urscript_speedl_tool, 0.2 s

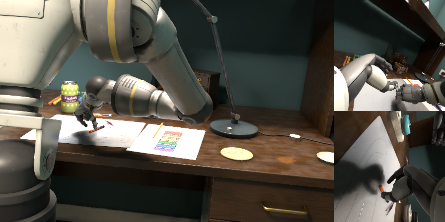R -237 397 1158, 25 85 47, -89 1 45, 15, tips 12 20 105, 13 59 105, 5 37 63, -9 34 55, -18 33 50. L -376 249 1150, 93 36 -3, -12 24 -96, 30, tips 13 -18 104, 18 -60 106, 3 -61 105, -10 -61 102, -23 -63 92. Camera 425, 2 27 96, 100 -6 0

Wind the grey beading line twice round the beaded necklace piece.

speedl(in_tool([0.030, 0.005, 0.054, 0.00, 0.00, 0.00]), a=5) # right
rq_move(205) # right
set_thumb([0.000, 0.000, 0.000]) # right
set_index([0.000, 0.000, 0.000]) # right
set_middle([0.000, 0.000, 0.000]) # right
set_ring([0.000, 0.000, 0.000]) # right
set_little([0.000, 0.000, 0.000]) # right
speedl(in_tool([-0.006, 0.014, 0.006, 0.08, 0.52, 0.07]), a=5) # left
rq_move(163) # left
set_thumb([0.000, 0.000, 0.000]) # left
set_index([0.000, 0.000, 0.000]) # left
set_middle([0.000, 0.000, 0.000]) # left
set_ring([0.000, 0.000, 0.000]) # left
set_little([0.000, 0.000, 0.000]) # left
